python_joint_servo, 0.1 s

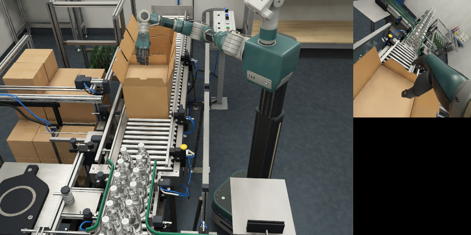R joints 124 115 -97 77 104 -101 -73, 237 -628 412, -3 -4 -100, 75 65 -5, 85, tips 15 -3 124, 21 96 126, 4 96 125, -13 97 122, -28 97 106. Torso joints 834. Base. Camera 1336 716 1436, -53 -55 -65, -70 72 -3
arm.servo_j([2.170, 2.009, -1.698, 1.341, 1.819, -1.769, -1.266])
arm.gripper.move(0.085)
arm.move_thumb(0.015, -0.003, 0.124)
arm.move_index(0.021, 0.096, 0.126)
arm.move_middle(0.004, 0.096, 0.125)
arm.move_ring(-0.013, 0.097, 0.122)
arm.move_little(-0.028, 0.097, 0.106)
torso.move(0.834)
base.move(0.000, 0.000, 0.000)

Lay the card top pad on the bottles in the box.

arm.servo_j([2.031, 2.006, -1.517, 1.380, 1.879, -1.827, -1.205])
arm.move_ring(-0.012, 0.098, 0.122)
arm.move_little(-0.028, 0.098, 0.106)
